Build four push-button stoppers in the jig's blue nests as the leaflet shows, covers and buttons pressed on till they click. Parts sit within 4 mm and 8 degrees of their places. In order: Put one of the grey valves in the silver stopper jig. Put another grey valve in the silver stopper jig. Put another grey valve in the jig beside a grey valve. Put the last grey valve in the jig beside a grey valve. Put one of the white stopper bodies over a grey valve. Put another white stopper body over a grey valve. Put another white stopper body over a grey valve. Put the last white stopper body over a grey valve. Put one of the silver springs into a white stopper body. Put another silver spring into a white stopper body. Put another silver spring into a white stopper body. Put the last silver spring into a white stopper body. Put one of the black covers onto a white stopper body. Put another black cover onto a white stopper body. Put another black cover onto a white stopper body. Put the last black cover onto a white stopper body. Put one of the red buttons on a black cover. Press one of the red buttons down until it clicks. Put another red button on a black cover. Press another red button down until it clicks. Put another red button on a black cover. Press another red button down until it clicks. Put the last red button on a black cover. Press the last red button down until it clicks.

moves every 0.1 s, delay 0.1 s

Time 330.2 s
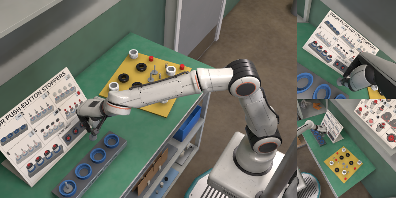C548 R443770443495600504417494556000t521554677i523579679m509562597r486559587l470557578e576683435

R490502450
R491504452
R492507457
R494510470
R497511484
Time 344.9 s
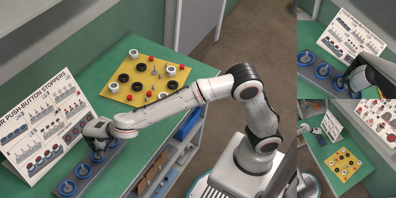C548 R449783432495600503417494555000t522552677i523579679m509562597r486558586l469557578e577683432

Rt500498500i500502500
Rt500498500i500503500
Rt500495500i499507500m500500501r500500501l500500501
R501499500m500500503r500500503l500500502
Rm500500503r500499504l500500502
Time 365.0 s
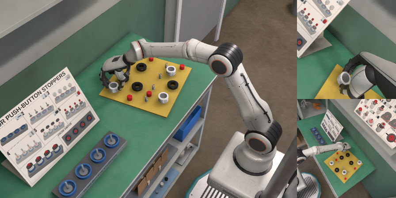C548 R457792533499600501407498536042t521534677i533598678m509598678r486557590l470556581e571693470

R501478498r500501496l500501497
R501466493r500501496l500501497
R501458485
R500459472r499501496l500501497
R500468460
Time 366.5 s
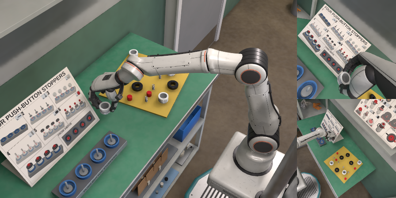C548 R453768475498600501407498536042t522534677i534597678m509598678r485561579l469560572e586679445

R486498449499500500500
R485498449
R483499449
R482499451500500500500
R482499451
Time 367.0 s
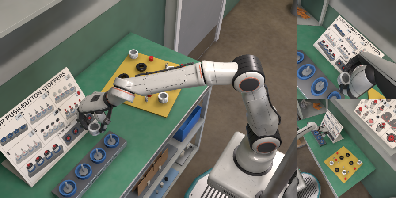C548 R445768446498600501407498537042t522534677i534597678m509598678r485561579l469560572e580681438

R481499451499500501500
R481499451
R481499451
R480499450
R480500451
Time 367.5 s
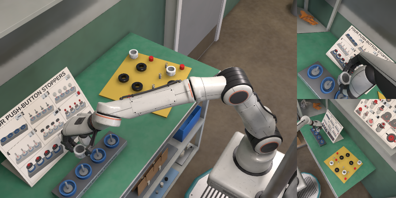C548 R434768419498600501407498537042t522534677i534597678m509598678r485561579l469560572e569688430

R482501453
R484502457
R488504469
R493506482
R498504493
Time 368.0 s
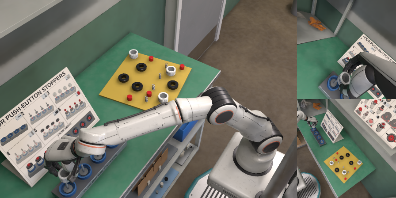C548 R425770395498600501407498537042t522534677i534597678m509598678r485561579l469560572e557699419

hold
hold
R501498500500501500500
hold
hold
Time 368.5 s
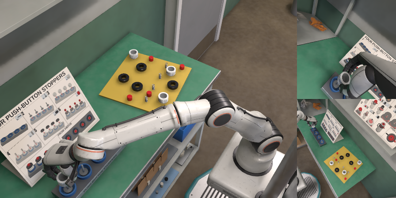C548 R424771393498600501407498538042t522534677i534597678m509598678r485561579l469560572e556700418

Rt500514497
hold
R502498502
hold
hold
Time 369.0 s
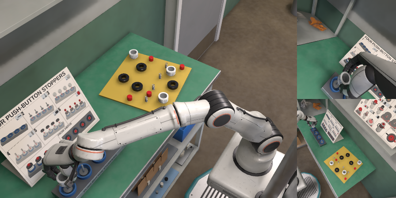C548 R424771393498600501407498538042t522534677i534597678m509598678r485561579l469560572e556700418

hold
R502504500
R502510500
R501515500
R501517500
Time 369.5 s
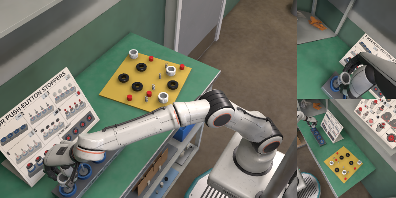C548 R424773393498600501407498538042t522534677i534597678m509598678r485561579l469560572e556700418

R501519501
R501518501
R502516501
R501513500
R501507500
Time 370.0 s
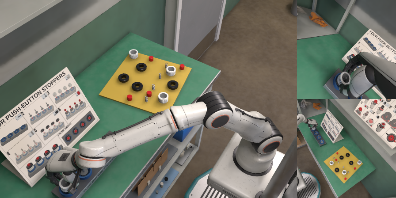C548 R424783394498600501407498538042t522534677i534597678m509598678r485561579l469560572e555701418

hold
hold
hold
Rt501507499i500497500m500497499
Rt499500500i500499500m500499500
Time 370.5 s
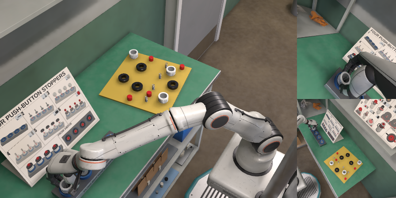C548 R424785394498600501407498538042t522534677i534597678m509598678r485561579l469560572e555702418

Rt500499500i500501500m500501500
Rt500498500i500502500m500502500
Rt500498500i500503500m500502500
Rt500498500i500503500m500503500
Rt500493500i500508500m500508500r500498505l501497503
Rt500493500m500508500l500498504
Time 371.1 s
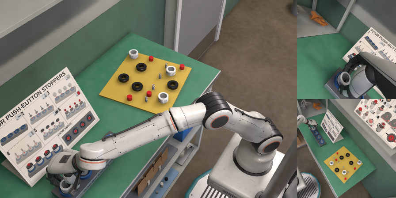C548 R424786394498600501407498538049t521531677i534601678m509601678r485561579l469560572e555702418

Rr501496506l501497508
Ri500502500r500499507l501499505
Rr500499506
Rr500501505l501500502
R502493500r500500503l500500502
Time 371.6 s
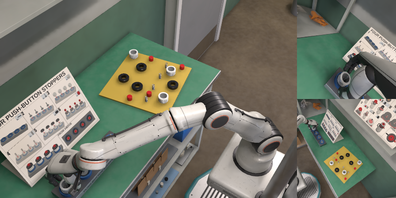C548 R424786394498600501407498538063t521524677i534608678m509609678r486557589l469556580e555702418

R502484501r500500503l500500502
R508477509l500500502
R519478524l501500502
R527482537
R531488543l501499501
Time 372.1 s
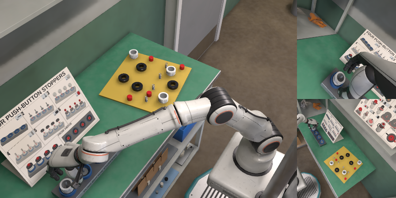C548 R428778398498600501407498538063t521524677i534609678m509609678r486557594l469556584e559696421

R533494544
R533498544500499499500
R533499545
R533499545
R534498545
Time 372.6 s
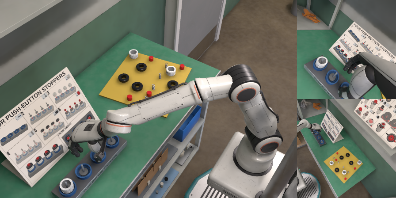C548 R444775422497600500407497537063t521524677i534609678m509609678r486557594l470555585e577683432

R534499545
R534499545501499499500
R533499544
R534499544500499499500
R535499544
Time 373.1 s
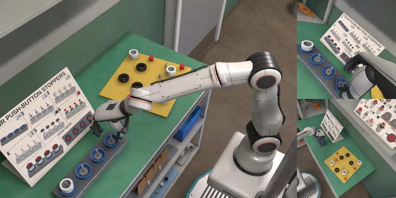C548 R462775447497600501407497535063t521524677i534609678m509609678r486557594l470555585e594677439

R535499543
R535499543
R535499543501499499500
R536499543
R536500542
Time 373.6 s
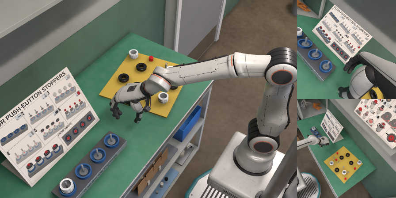C548 R480775471498600500406498534063t521524677i534609678m509609678r486557594l470555585e608674440

R537500542
R537500541500499499500
R537500541
R537501542
R538503542501500499500
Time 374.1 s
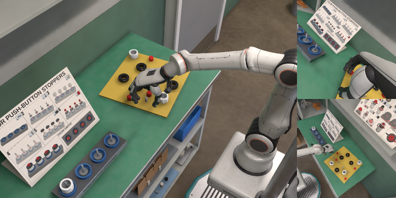C548 R500775494497600499406498533063t521524677i534609678m509609678r486557594l470555585e616674438

R537507540
R534513537
R526517529
R515518516
R507515506
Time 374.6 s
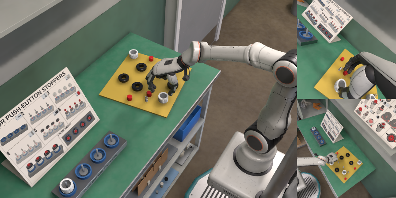C548 R517780515497600500406497533063t521524677i534609678m509609678r486557594l470555585e615674439

R502507502
hold
hold
hold
hold
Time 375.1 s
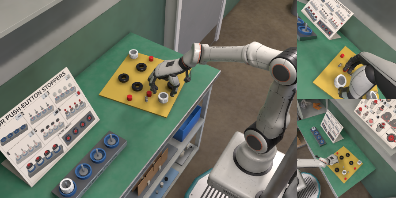C548 R519784516498600500405498533063t521524677i534609678m509609678r486557594l470555585e614674441

hold
R500501499
hold
R500500499
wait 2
R501508500
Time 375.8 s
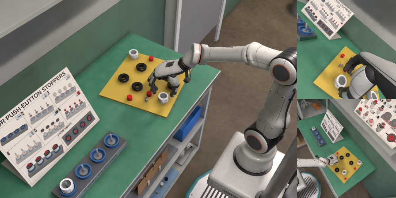C548 R519784516498600500406498533063t521524677i534609678m509609678r486557594l470555585e614674441

R501517500
R501519500
R500514500
R501508500
hold
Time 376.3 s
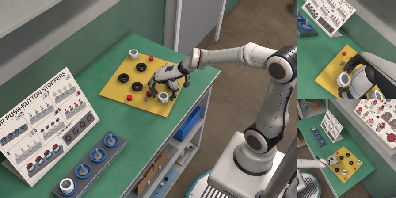C548 R519791516498600500406498533063t521524677i534609678m509609678r486557594l470555585e611674444

hold
hold
R500500500t500504500i500496500m500497500
Rt500506500i500494500m500494500
Ri500494500
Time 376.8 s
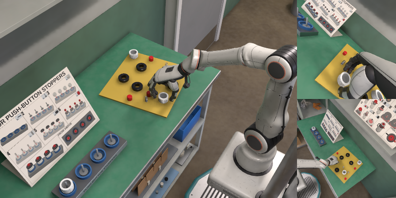C548 R519792516498600500406498533060t521526677i534606678m509607678r486557594l470555585e611674444

Rt500505500i500494500m500494500
Rt500505500i500494500m500494500
Rt500505500i500494500m500494500
Rt500505500i500494500m500494500
Rt500502499i499498499m500499499
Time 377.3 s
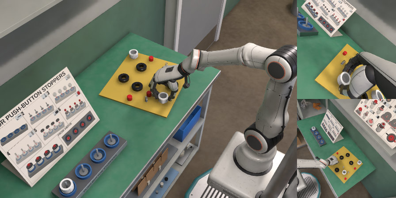C548 R519792516498600500406498533044t521532677i534597678m509598678r486557594l470555585e611674444

Rt500507498i499497499m499498498r500500499l500501499
Rt501512497i499496499m499496498r500500496l501500496
Rt501514498i499494499m500494499l501501496
R501498500r500500496l501501496
R501495500t501512498i499493498m500494498r500500496l501501496
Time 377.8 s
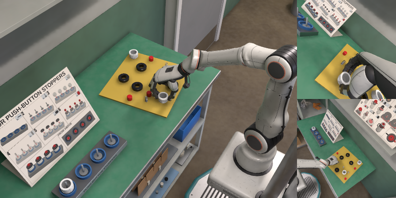C548 R519792516498600500406498533042t521534677i534597678m509597678r486557590l470556581e611674444

R500487500r500500496
R499479498r500501496l500501497
R496468494500499500500r500501496l500501497
R491459488
R483461478r499501496l500501497
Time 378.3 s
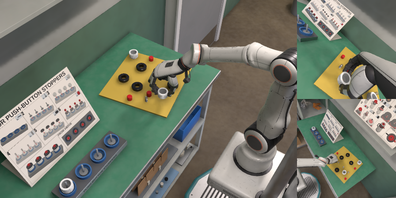C548 R517781515498600501405498532041t521534677i534597678m509597678r486558584l470558575e614674440

R475469468500501500500
R470479462
R468486461499502500500r500502498l500501499
R467493459499503500500
R466497458499503501500
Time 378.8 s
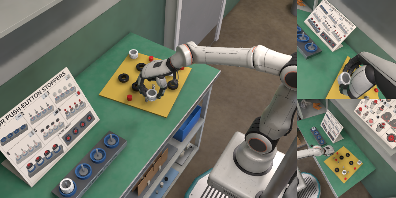C548 R503768496499600501406498535041t521534677i534596678m509597678r486559580l469559573e620674436

R466498458499503501500
R467499458499503501500
R467500458499503501500
R467499458499504501500
R467499458499504501500
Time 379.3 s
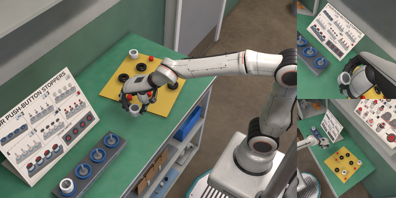C548 R485768473499600501409499541041t521534677i534597678m509597678r486560580l469560572e615674439

R467500458500504501500
R467500459500504501500
R467499459499504501500
R468499459499503501500
R468499459499503501500
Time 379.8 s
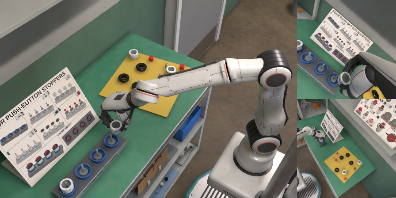C548 R466768449499600502412498548041t521534677i534597678m509597678r486560580l469560572e600675439

R468499460499503501500
R468500460500503500500
R468500460500503501500t500513497r499502499
R467500459500502501500
R469500461499502501500
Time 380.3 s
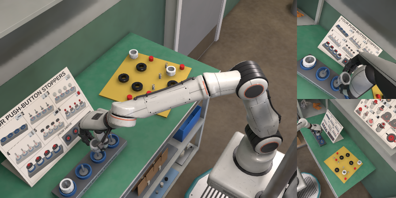C548 R448768426499600502416498554041t521534677i534596678m509597678r486561579l469560572e581681432

R472502465
R480505475
R489507485500500501500
R496504494
hold
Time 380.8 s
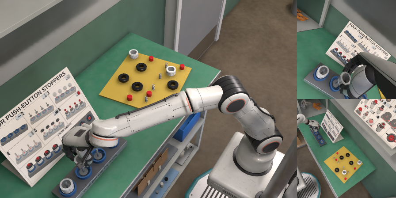C548 R437771412499600502417498556041t521534677i534596678m509597678r485561579l469560572e567690425

hold
hold
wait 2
R502498500
R502498501
R502498501
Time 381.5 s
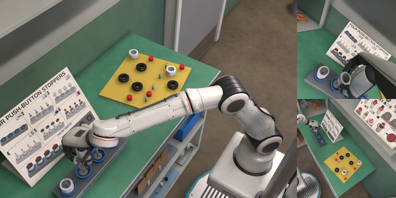C548 R437771412499600502417498555041t521534677i534596678m509597678r485561579l469560572e567690425

hold
hold
R501504500
R501509500
R501515500
R501517500
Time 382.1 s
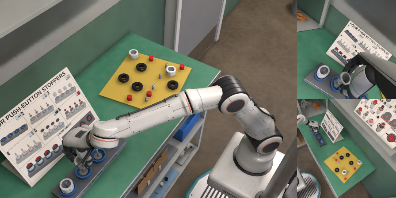C548 R437773412499600502417498555041t521534677i534596678m509597678r485561579l469560572e566690425

R501519500
R501519500
R501517500
R502513500
R502506501
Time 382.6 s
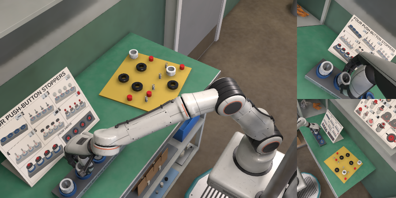C548 R436784412499600502417498555041t521534677i534596678m509597678r485561579l469560572e564692424

hold
hold
hold
R501499500t501506499i500497500m500497500
Rt499500500i500499500m500499500
Rt500499500i500501500m500501500
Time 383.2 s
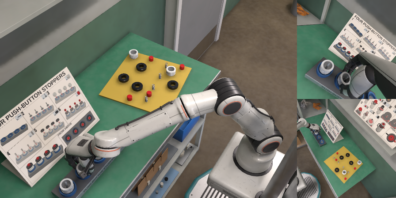C548 R437786412499600502417498555042t521534677i534597678m509597678r485561579l469560572e564692424

Rt500499500i500502500m500502500
Rt500499500i500503500m500503500
Rt500498500i500503500m500503500
Rt500492500i500508500m500508500r500498505l501497503
Ri500508500m500508500l500498504
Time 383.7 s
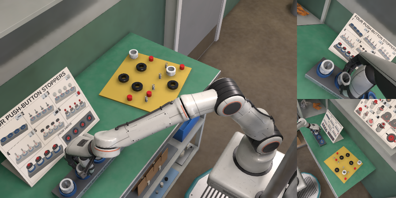C548 R437786412499600502417498555048t520531677i534600678m509601678r485561579l469560572e564692424

Rt501495500r500497510l501497508
Rr500499506l501500505
Ri500501500r500500505l501500503
Rr500500503l501500502
R502493501r500500503l500500502
